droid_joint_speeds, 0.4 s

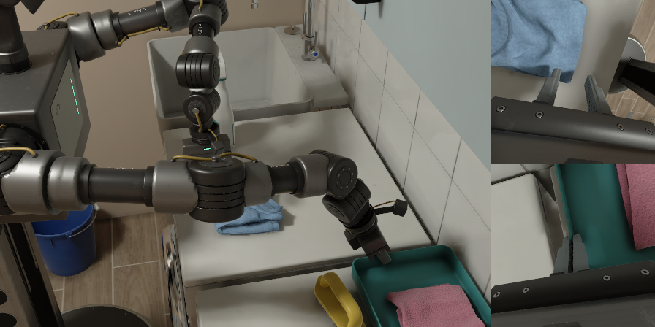R joints 91 13 -112 44 -51 2 -60, 794 -221 33, 47 5 -88, 12 -99 0, 3. L joints 103 11 -105 117 -62 1 113, 424 18 67, 2 -21 -98, -99 -12 0, 39. Torso joints 700. Base. Camera 463 -1123 995, 3 79 -61, 100 -6 -3

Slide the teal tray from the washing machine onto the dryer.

[0.01, 0.00, 0.01, 0.03, -0.01, -0.02, 0.02, 0.98, 0.00, 0.00, 0.00, 0.00, 0.00, 0.00, 0.00, 0.64, 0.000, 0.000, 0.000, 0.000]
